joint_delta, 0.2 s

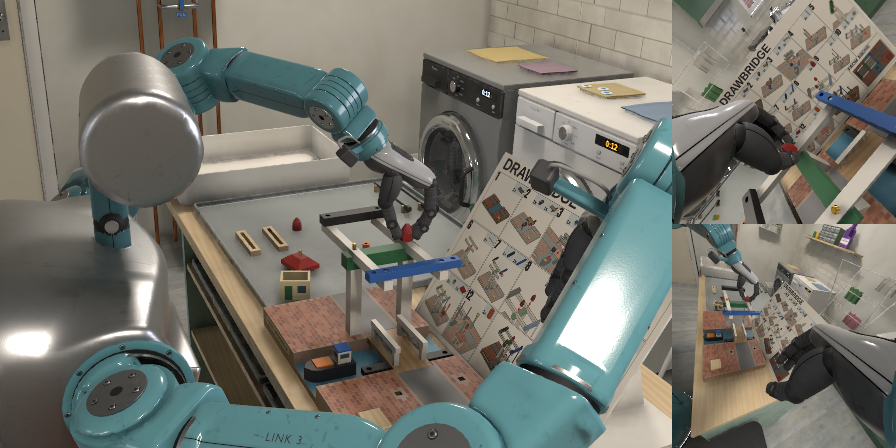R joints 123 56 -68 77 123 -96 -1, 508 -275 292, -27 27 -93, 71 71 0, 32, tips 15 23 124, 21 70 125, 4 70 125. L joints 146 39 -110 108 91 -67 59, 555 141 187, 0 1 -100, -98 18 0, 12, tips 15 -33 124, 21 -60 125, 4 -59 125. Torso joints 180. Base. Camera 45 -857 673, 34 85 -39, 93 -37 1

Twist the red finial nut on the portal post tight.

R499500500500500500499499t500500500i500499500m500500500 L427553567448613556148488t500487496i500508497m500504498
